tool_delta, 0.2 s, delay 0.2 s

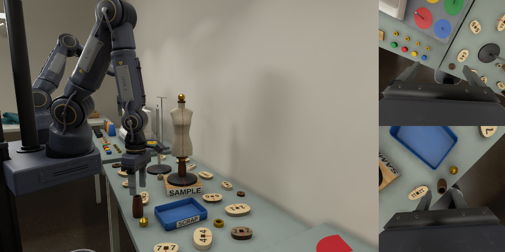R -171 326 701, 0 100 0, -29 0 -96, 52. L -376 163 1335, 0 100 0, 75 0 -67, 110. Base. Camera 429, 0 17 99, 100 0 0

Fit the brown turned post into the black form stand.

R500500507500500500500 L500500500
